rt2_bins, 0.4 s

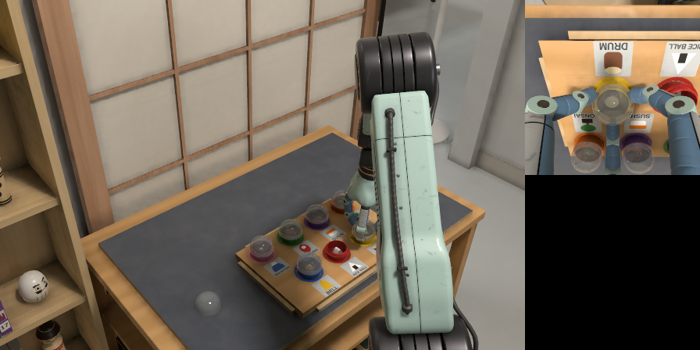R -383 -363 58, -1 -1 -100, 86 -50 0, 44, tips 0 -29 145, 26 15 145, -26 15 145. Base. Camera 386 196 861, -52 -62 -58, -76 64 0

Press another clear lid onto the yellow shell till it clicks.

0 128 128 136 128 128 128 202 128 116 135 142 137 140 115 135 140 128 128 128
